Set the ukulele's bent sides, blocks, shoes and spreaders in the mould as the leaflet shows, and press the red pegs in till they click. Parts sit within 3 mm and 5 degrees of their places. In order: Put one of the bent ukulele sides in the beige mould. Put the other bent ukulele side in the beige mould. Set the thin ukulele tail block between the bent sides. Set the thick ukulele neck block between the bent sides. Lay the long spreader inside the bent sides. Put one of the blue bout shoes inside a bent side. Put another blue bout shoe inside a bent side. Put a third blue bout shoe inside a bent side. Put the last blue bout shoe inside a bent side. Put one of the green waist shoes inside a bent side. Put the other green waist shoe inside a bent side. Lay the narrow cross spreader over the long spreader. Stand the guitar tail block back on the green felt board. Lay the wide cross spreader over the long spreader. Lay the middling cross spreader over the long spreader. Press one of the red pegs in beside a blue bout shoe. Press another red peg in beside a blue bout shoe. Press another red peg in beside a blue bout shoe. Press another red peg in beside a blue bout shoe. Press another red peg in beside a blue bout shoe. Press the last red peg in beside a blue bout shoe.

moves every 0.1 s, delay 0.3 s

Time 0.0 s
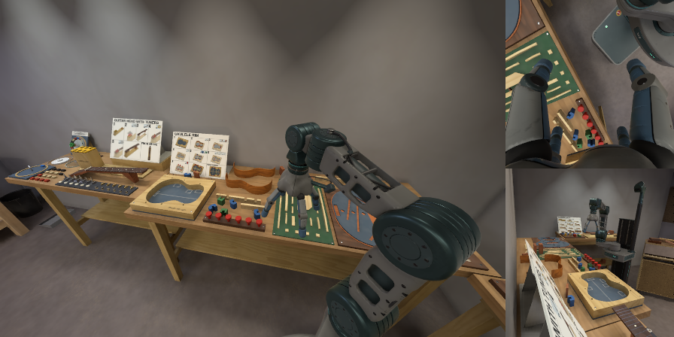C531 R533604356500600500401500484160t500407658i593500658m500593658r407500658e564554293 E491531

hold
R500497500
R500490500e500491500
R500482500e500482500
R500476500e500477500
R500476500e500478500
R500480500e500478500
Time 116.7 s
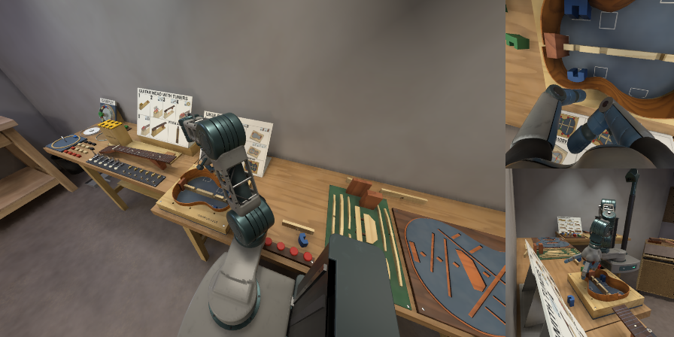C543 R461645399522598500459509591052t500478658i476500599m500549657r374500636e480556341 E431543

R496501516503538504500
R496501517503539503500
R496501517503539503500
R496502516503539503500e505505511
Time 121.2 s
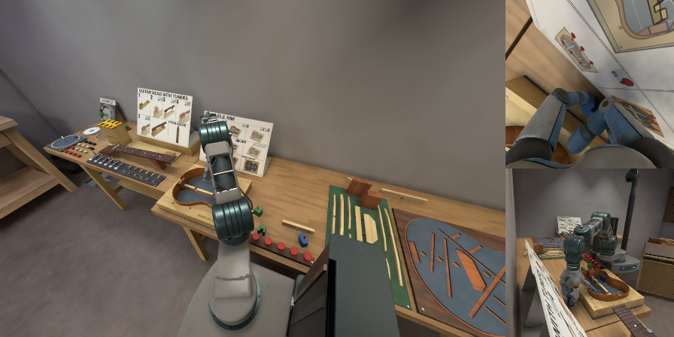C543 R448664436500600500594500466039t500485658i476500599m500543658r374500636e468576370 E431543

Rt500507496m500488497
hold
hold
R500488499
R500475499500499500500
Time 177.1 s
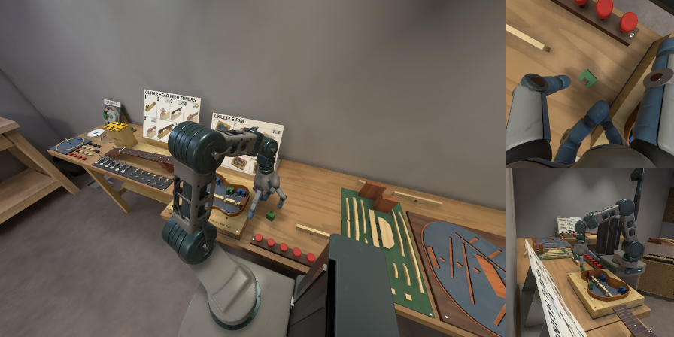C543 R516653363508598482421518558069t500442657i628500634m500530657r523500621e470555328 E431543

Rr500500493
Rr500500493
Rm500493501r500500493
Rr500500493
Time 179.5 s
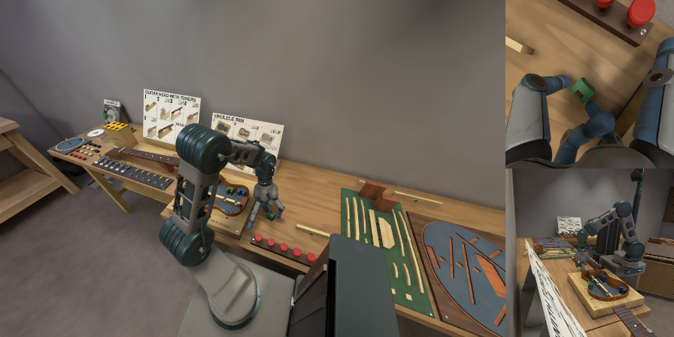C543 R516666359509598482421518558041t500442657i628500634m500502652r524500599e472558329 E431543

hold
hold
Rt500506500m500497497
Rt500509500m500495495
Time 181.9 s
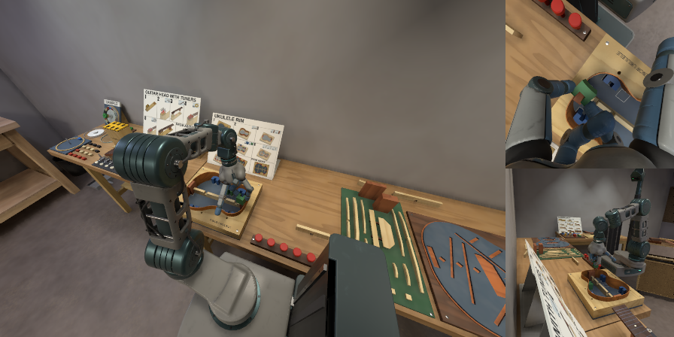C543 R480643364514598483414521546025t500454657i628500634m500498647r524500599e452552313 E431543

R476541504500496501500
R491538501
R498527500
R500514500
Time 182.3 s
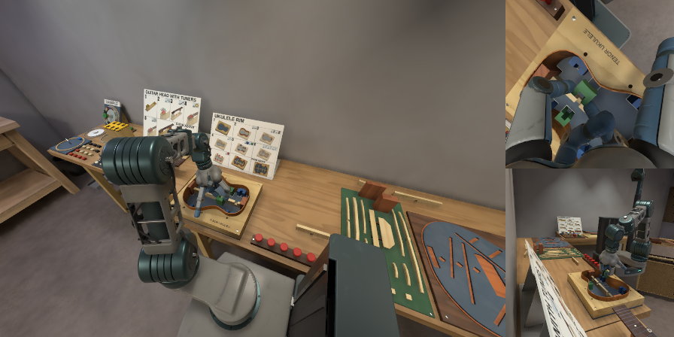C543 R459652367518597483410523537025t500454657i628500634m500498647r524500599e445554315 E431543

hold
hold
R501500500
hold
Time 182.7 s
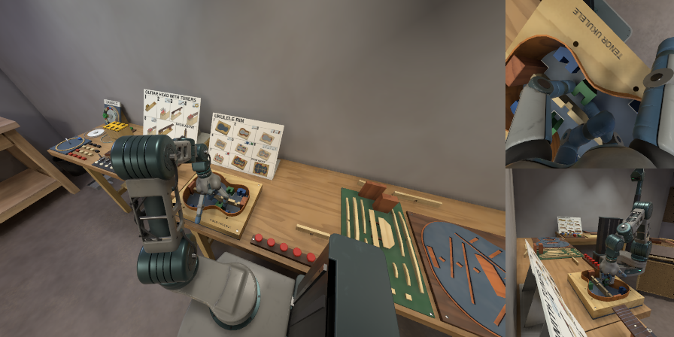C543 R457662367517597483409522536025t500454657i628500634m500498647r524500599e444556320 E431543

R500502499
R500505497501499499500
R499506496
R499504496501499499500
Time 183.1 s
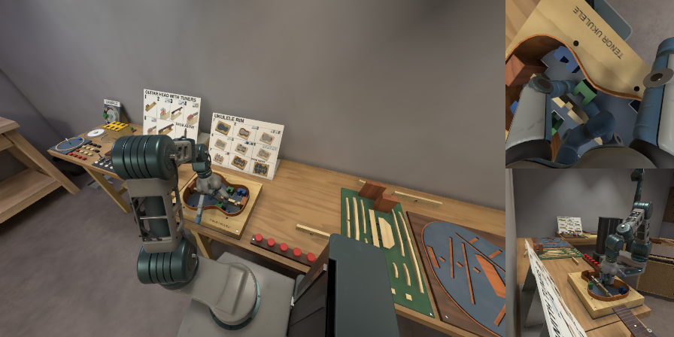C543 R457662367516597484409522536025t500454657i628500634m500498647r524500599e445556320 E431543

R499503497
R499502498
R499501499
R500501499
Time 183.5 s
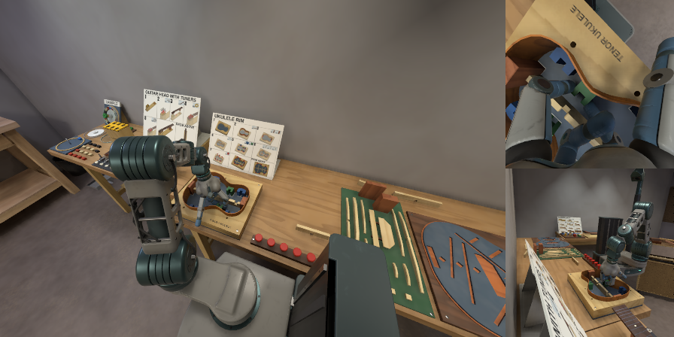C543 R457664366518597485409522536025t500454657i628500634m500498647r524500599e444556319 E431543

hold
R500501500
hold
hold
Rt500498501m500507506
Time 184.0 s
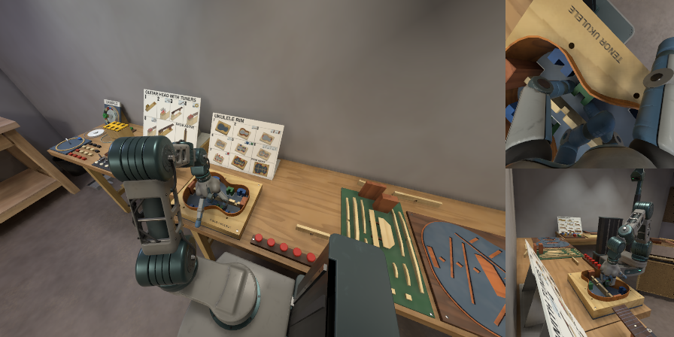C543 R457664365518597485409522536025t500454657i628500634m500498647r524500599e444556319 E431543

Rt500497501m500510507
Rt500496501m500512508
Rt500498500m500510507
Rt500501499m500502502
Rm500497500
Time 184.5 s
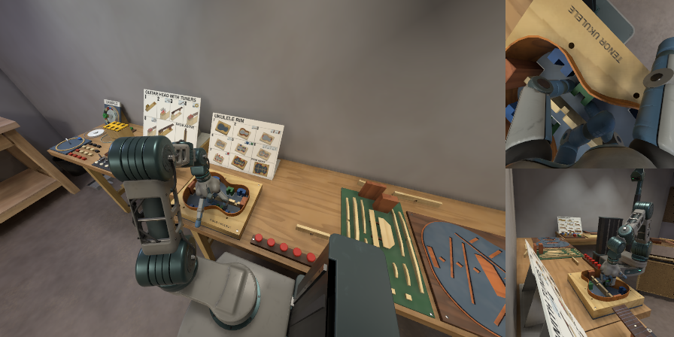C543 R457664365518597485409523535032t500452658i628500634m500503651r524500599e444556319 E431543

Rm500495498
Rt500501500
Rm500498499
hold
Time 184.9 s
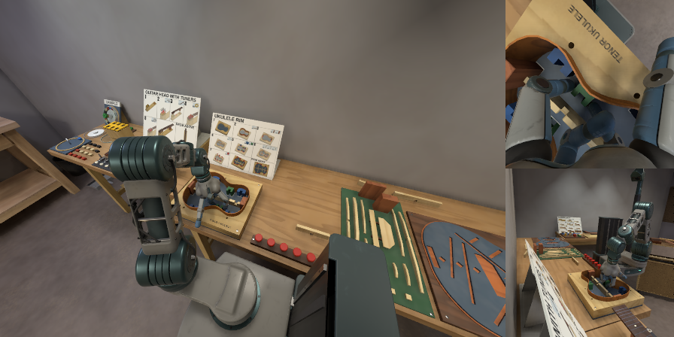C543 R457665365518597485409522536038t500452657i628500634m500509656r524500599e444556319 E431543

hold
R500497500
R500495500
R500492501
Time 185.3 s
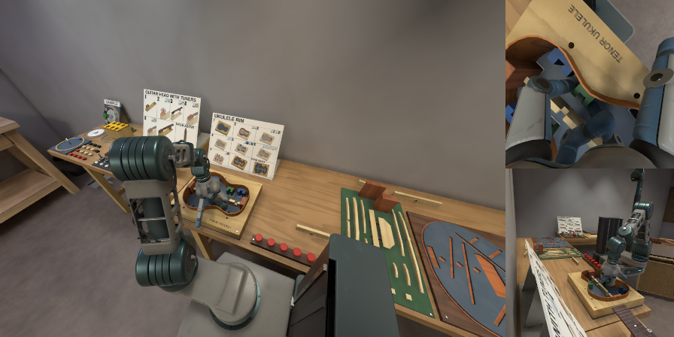C543 R457665365518597485409522536034t500453657i628500634m500506655r524500599e444556319 E431543

R500489501
R500486501
R501483501
R501480501
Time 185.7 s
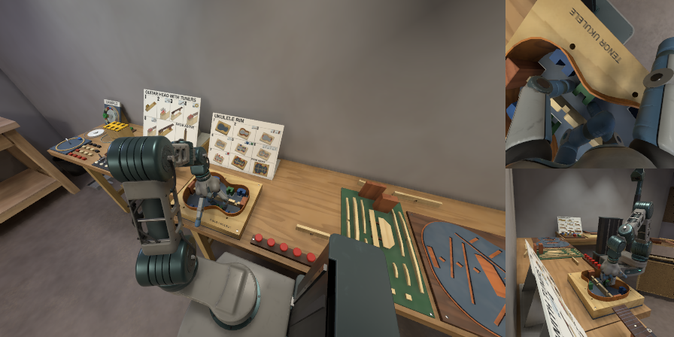C543 R457663365518597485409522536034t500453657i628500634m500506655r524500599e444556318 E431543

R501478501
R500479501
R500482500
R500490500
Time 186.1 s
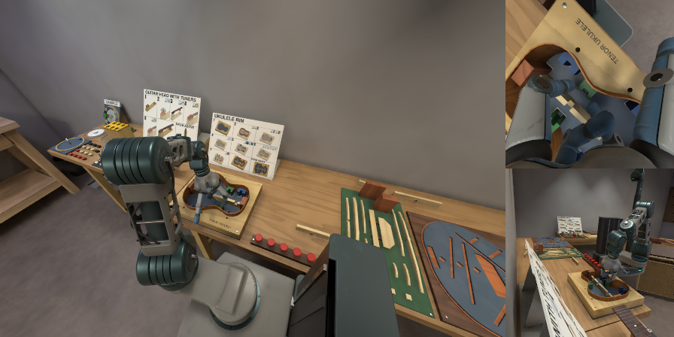C543 R457656366518597485409522536034t500453657i628500634m500506655r524500599e444554315 E431543

hold
R500500500
hold
hold
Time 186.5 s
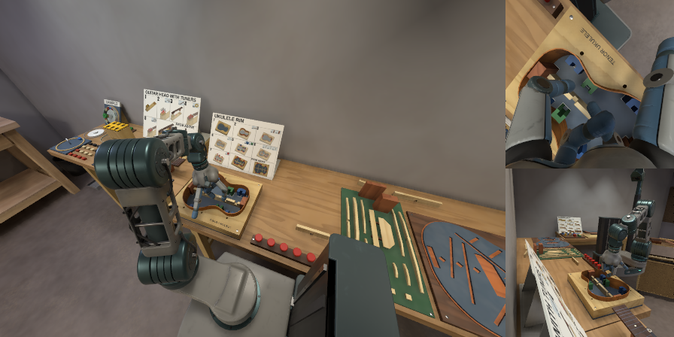C543 R457648366518597485409522536034t500453657i628500634m500506655r524500599e444553312 E431543

R500495500t500512500i454500523m500520503r458500556
R500491500r451500559
R500488500t500512500m500516502
R500489500t500512500i480500503
R500493500t500507500i485500501
